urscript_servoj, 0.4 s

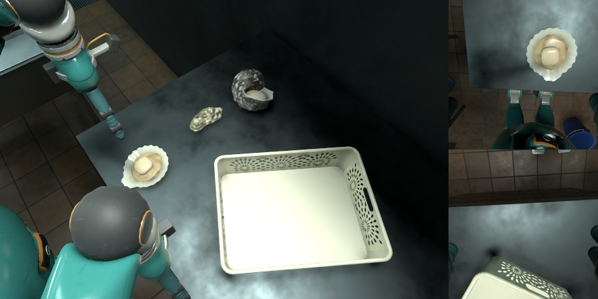R joints 32 143 29 109 -34 92 133, 372 -237 1047, 0 0 -100, 0 100 0, 126, tips 0 -75 146, 12 74 147, -12 74 147. L joints 150 53 -66 87 -58 115 -11, 436 63 1098, -1 0 -100, 0 -100 0, 126, tips 0 75 145, 12 -74 147, -12 -74 147. Torso joints 309. Camera 411 -362 1563, 30 38 -88, 79 -62 0
servoj([0.5565, 2.4998, 0.5144, 1.8975, -0.6003, 1.5986, 2.3281]) # right
rq_move(0) # right
set_thumb([0.000, -0.075, 0.146]) # right
set_index([0.012, 0.074, 0.147]) # right
set_middle([-0.012, 0.074, 0.147]) # right
servoj([2.6239, 0.9216, -1.1581, 1.5267, -1.0042, 2.0016, -0.2004]) # left
rq_move(0) # left
set_thumb([0.000, 0.075, 0.145]) # left
set_index([0.012, -0.074, 0.147]) # left
set_middle([-0.012, -0.074, 0.147]) # left
set_torso([0.309])

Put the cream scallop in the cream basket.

servoj([0.6250, 2.5440, 0.4379, 1.8955, -0.5610, 1.5825, 2.2842]) # right
servoj([2.6432, 0.9236, -1.1533, 1.5246, -1.0014, 2.0078, -0.1944]) # left
set_torso([0.300])
